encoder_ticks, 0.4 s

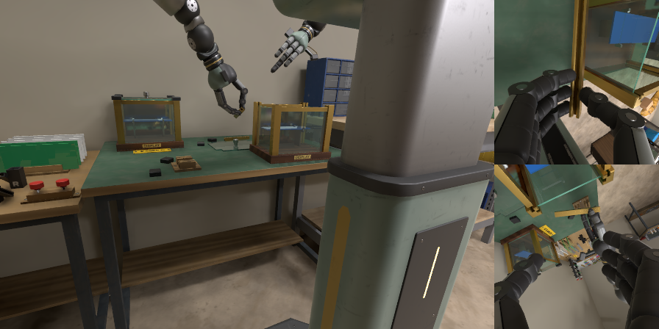R joints 104 58 -108 104 -48 39 -12, 516 -150 1126, -8 72 -69, -93 19 31, 72, tips 0 -51 145, 23 39 146, 0 39 146, -23 39 146. L joints 97 39 -120 116 -34 4 -112, 452 34 968, -1 -53 -85, -8 -85 53, 7, tips 0 12 144, 23 -10 146, 0 -13 147, -23 -11 146. Torso joints 825. Base. Camera -325 355 1027, 87 -40 -29, -41 -91 3
3234,2713,824,3232,1507,2497,1914,72,0,-51,145,23,39,146,0,39,146,-23,39,146,3152,2495,677,3364,1666,2089,774,7,0,12,144,23,-10,146,0,-13,147,-23,-11,146,825,0,0,2048

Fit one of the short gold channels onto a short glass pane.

3124,2662,898,3135,1648,2551,2184,47,0,-35,145,23,27,147,0,27,146,-23,27,146,3149,2609,701,3295,1785,2285,710,0,0,-11,132,23,1,141,0,4,139,-23,2,140,823,0,0,2048
